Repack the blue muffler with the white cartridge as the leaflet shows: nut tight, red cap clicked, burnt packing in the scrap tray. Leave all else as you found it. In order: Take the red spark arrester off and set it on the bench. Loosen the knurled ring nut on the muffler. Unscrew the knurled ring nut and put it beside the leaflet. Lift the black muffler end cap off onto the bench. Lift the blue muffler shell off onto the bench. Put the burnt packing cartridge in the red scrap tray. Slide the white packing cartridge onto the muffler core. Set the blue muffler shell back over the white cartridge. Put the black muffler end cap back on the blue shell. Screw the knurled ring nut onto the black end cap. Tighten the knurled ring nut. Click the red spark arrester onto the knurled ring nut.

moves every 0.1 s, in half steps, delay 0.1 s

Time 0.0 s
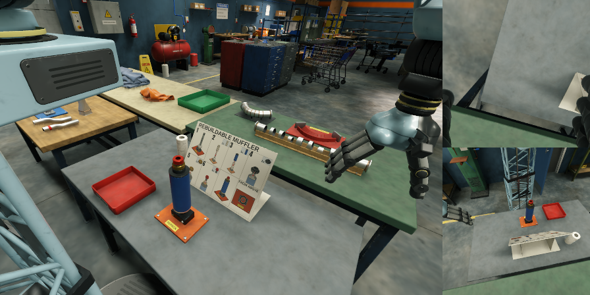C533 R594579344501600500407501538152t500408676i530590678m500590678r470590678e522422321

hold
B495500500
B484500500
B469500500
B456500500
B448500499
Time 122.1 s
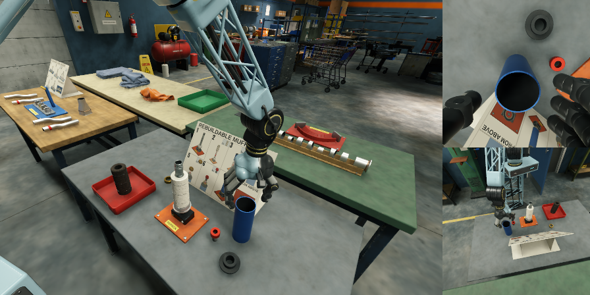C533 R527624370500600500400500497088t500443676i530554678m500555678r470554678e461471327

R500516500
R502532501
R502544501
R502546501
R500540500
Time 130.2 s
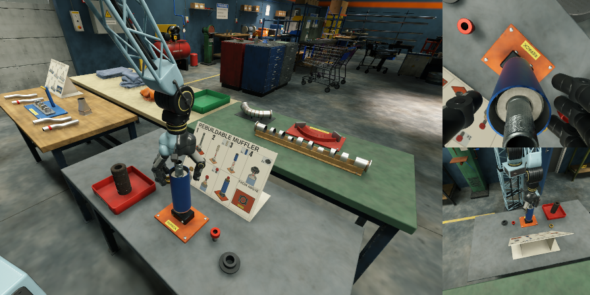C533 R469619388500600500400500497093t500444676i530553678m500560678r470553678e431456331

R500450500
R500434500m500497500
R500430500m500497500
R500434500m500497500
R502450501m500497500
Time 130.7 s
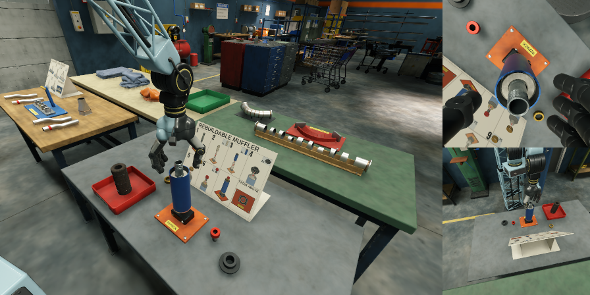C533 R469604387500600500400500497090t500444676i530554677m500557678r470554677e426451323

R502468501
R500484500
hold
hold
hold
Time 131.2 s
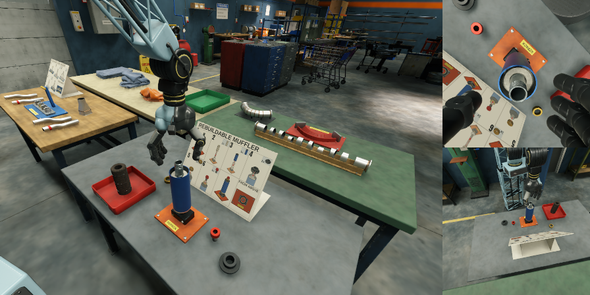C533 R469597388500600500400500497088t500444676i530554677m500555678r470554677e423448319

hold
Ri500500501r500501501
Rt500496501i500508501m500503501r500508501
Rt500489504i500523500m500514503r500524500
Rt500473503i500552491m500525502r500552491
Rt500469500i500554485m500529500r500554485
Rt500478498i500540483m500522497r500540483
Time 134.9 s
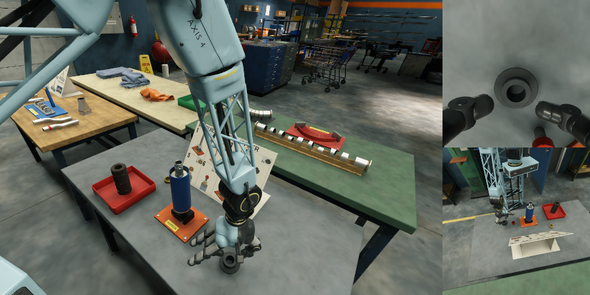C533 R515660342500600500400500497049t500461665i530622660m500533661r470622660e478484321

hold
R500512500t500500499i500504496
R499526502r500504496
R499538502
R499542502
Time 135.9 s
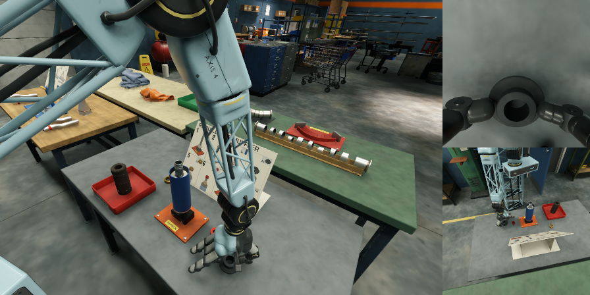C533 R515671342500600500400500497045t500464658i530621660m500533660r470621660e484493324

Rt500501500
Rt500503498i500502498m500490497r500502498
Rt500508496i500499501m500481493r500499501
Rt500514494i500495504m500475489r500495504
Ri500493505r500493506
Rt500515495i500492506r500492506
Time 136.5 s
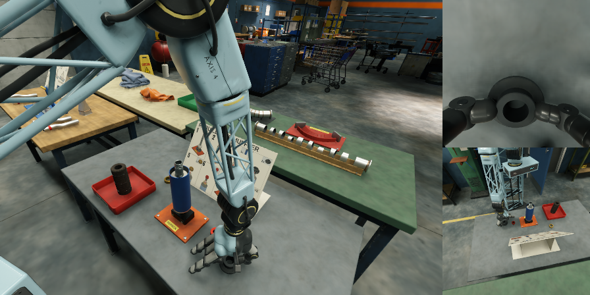C533 R515672342500600500400500497039t500467657i530619662m500529659r470619662e484493324

R500492500i500492506r500492506
R500478500i500492505r500493505
R496450502
R490424503t500514494i500498501r500498501e458440486
R482408507i500495502e444426485
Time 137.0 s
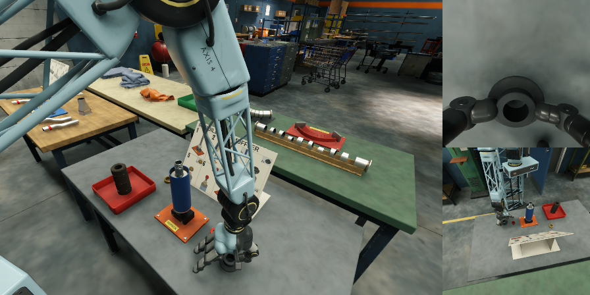C533 R514667342500600500400500497038t500467658i530606671m500529659r470608670e482489322

R473404512i500494503e437424484
R465404516r500497502e429426484
R458406518i500494503r500495503e425428486
R453408522e423434486
R451412528i500496502r500498501e423438486
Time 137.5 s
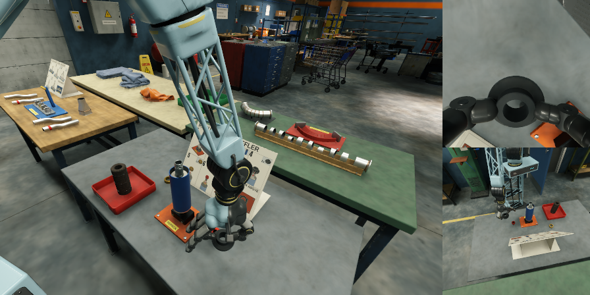C533 R507641345501600500400501497038t500467658i530600674m500529659r470605672e464468318

R448416531e423444486
R448416535i500498501r500499500e423450486
R444420540
R445422546r500498501
R447426550r500496502
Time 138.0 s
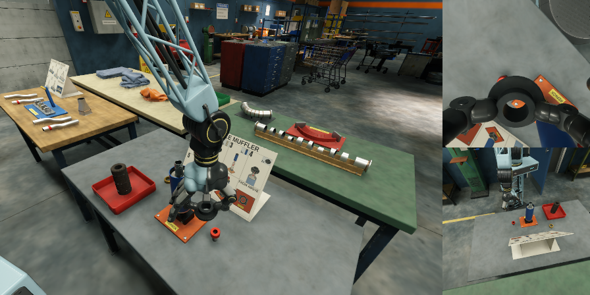C533 R492618354501600500400501497038t500467658i530595676m500529659r470602673e442453314

R449430554
R448434561
R449438567
R451446574r500498501
R455456579
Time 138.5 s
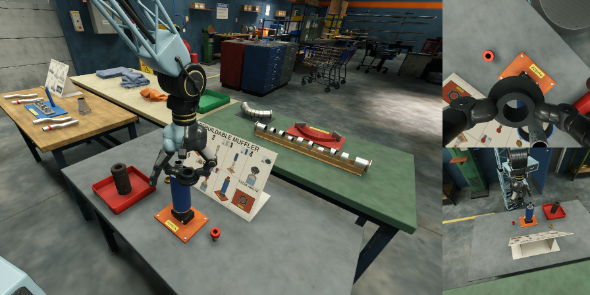C533 R478600370501600500400501497038t500467658i530595676m500529659r470598675e426446311

R463476575
R471500564
R481516541
R493524520
R499516504
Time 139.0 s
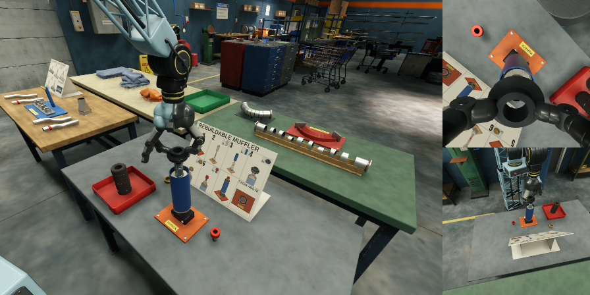C533 R469596387500600499400500498038t500467658i530595676m500529659r470597676e423447317

R500506500
hold
hold
hold
R501502498
R500504500
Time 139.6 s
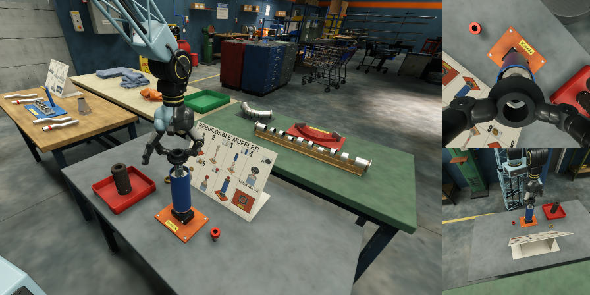C533 R469598388500600500400500497038t500467658i530595676m500529659r470597676e424448318

R500508500
R500510500
R500510500
R500510500
R500510500
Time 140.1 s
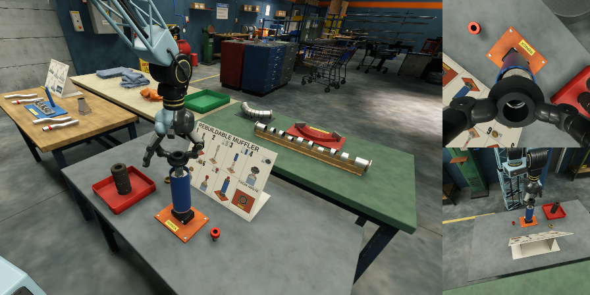C533 R469600388500600500400500497038t500467658i530595676m500529659r470597676e425449319

R500510500
R500510500
R500510500
R500506500
hold
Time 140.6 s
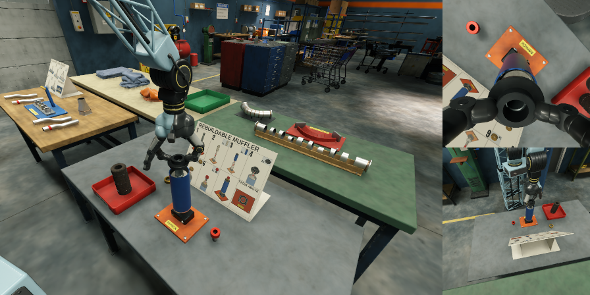C533 R469604388500600500400500497038t500467658i530595676m500529659r470597676e426450321

hold
R498520499
R500540500
R500538500
R501524498
R500512497
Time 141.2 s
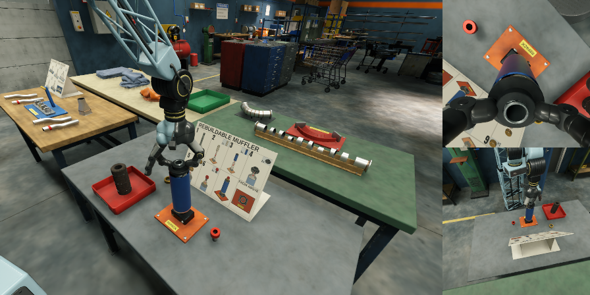C533 R469610388500600500400500497038t500467658i530595676m500529659r470597676e429452325

R500510500
R500510500
R498508499t500511496m500482493
Rt500504499m500493498
R500504500t500499500m500499500
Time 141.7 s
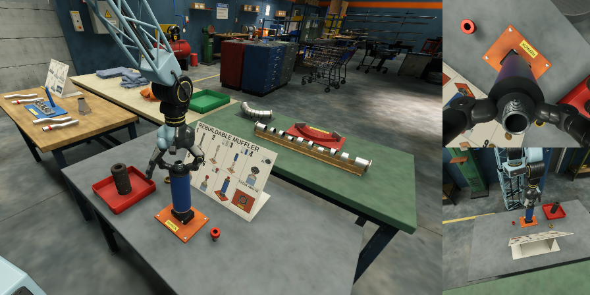C533 R469613388500600500400500497038t500468657i530595676m500529659r470597676e430454326

R500504500m500501500
Rt500499500
Rt500499500
Rt500497500m500502500
Rt500495503i500510495m500505502r500509495
Rt500495504i500517491m500506503r500516490
R500502500t500496503i500522487m500505502r500520487
R500490500i500513491m500505501r500515490e488496499
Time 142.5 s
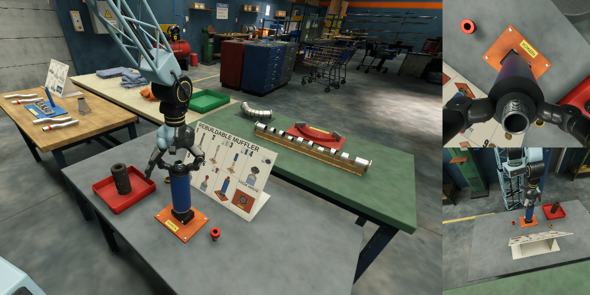C533 R469613388500600500400500497046t500464658i530603673m500533660r470604672e430453326

R500472500i500508494
R498444499t500500499i500505496m500500499r500505497
R500422500t500502498i500506495m500498499r500504496
R499418504500506500500i500505495r500504496
R495424514500512500500i500504496r500504496
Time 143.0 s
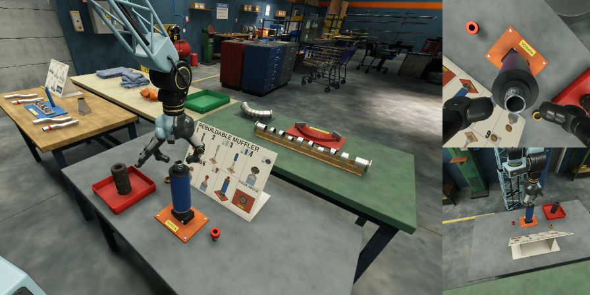C533 R468602388500600500400500497051t500462659i530620661m500536660r470621661e425449320

R486450532499514502500i500503497m500499500r500503497
R477480550497514500500r500506495
R469518567498518499500r500503497
R463544575500520500500i500501499r500506494
R463562575500522500500
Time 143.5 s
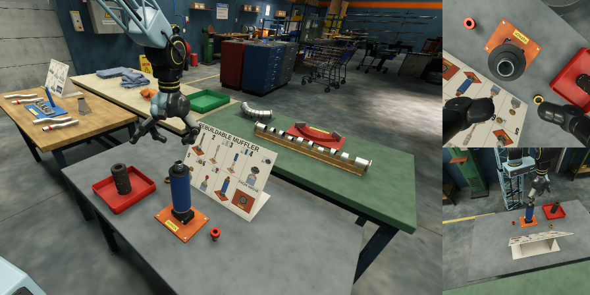C533 R464592398501600500401501511048t500463658i530624657m500535660r470621660e420448321

R467570573500522500500
R466574567500522500500
R467576563503522500500r500501500
R471580561503522500500
R472582559503522500500e490554578
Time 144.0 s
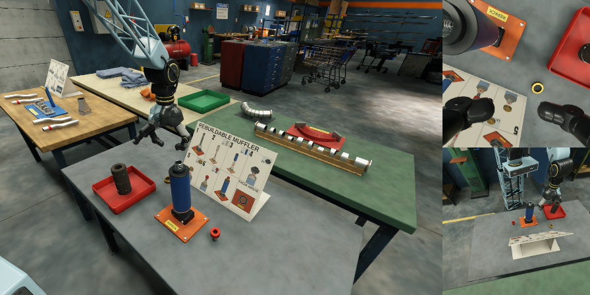C533 R454611417500600499405500532048t500463658i530624657m500535660r470625656e422460342

R472586557501522498500e486558577
R473586552501522498500e490562573
R475588549503522500500e491564568
R479590547503522500500
R480594543501522498500
